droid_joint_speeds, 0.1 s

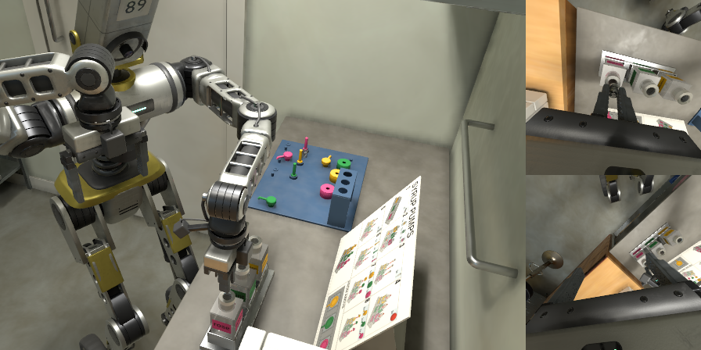R joints 144 41 -111 102 -48 99 -124, 364 -176 404, 0 0 -100, 0 100 0, 110. L joints 93 -5 -88 50 -89 93 -95, 524 -47 190, 0 0 -100, -50 87 0, 15. Torso joints 374. Base. Camera 1006 -431 920, -58 55 -60, 67 74 5

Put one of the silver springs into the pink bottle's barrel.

[0.00, 0.01, 0.00, 0.00, 0.00, 0.00, -0.01, 0.00, 0.00, -0.01, 0.00, -0.02, 0.00, 0.00, 0.00, 0.89, 0.000, 0.000, 0.000, 0.00]
